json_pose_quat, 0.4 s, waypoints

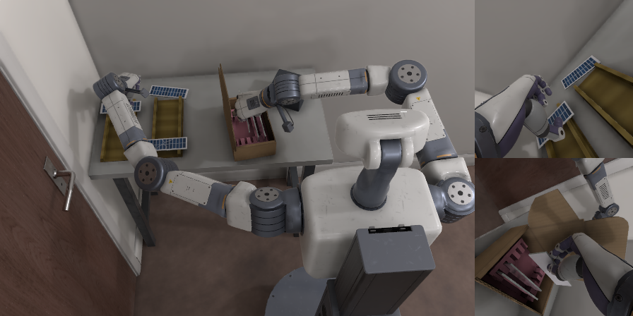R 486 252 936, 49 8 -87, -19 98 -2, 0, tips 15 41 124, 24 54 125, 5 54 125, -10 43 56, -22 42 51. L 640 632 890, 13 6 -99, -97 23 -11, 34, tips 16 -13 110, 16 -80 110, 6 -44 74, -10 -40 66, -21 -39 60. Base. Camera -432 289 2049, 56 0 -83, -5 -100 -4
{"right": {"position": [0.486, 0.252, 0.936], "rotation": [0.256, -0.095, 0.962, 0.014], "gripper": 0.000, "thumb": [0.015, 0.041, 0.124], "index": [0.024, 0.054, 0.125], "middle": [0.005, 0.054, 0.125], "ring": [-0.010, 0.043, 0.056], "little": [-0.022, 0.042, 0.051]}, "left": {"position": [0.640, 0.632, 0.890], "rotation": [0.069, -0.618, 0.783, -0.016], "gripper": 0.034, "thumb": [0.016, -0.013, 0.110], "index": [0.016, -0.080, 0.110], "middle": [0.006, -0.044, 0.074], "ring": [-0.010, -0.040, 0.066], "little": [-0.021, -0.039, 0.060]}, "base": [0.000, 0.000, 0.000]}

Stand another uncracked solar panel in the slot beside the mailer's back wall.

{"right": {"thumb": [0.017, 0.063, 0.114], "index": [0.021, 0.043, 0.120], "middle": [0.005, 0.045, 0.120], "ring": [-0.010, 0.042, 0.056], "little": [-0.021, 0.041, 0.051]}, "left": {"position": [0.660, 0.699, 0.841], "rotation": [0.086, -0.705, 0.701, 0.061], "thumb": [0.015, -0.013, 0.110], "index": [0.015, -0.081, 0.111], "middle": [0.006, -0.044, 0.075]}}
